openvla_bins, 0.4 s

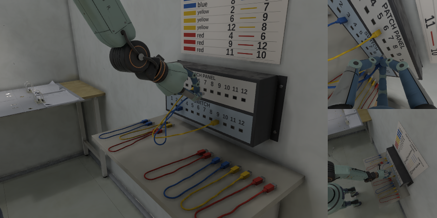R 96 -54 723, 70 27 66, 71 -24 -66, 5, tips 0 -14 145, 2 1 144, -12 8 146. Base. Camera 414, -3 -94 -34

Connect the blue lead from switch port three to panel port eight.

141 126 137 129 129 127 0 128 126 129 131 129 130 125 129 129 128 128 128
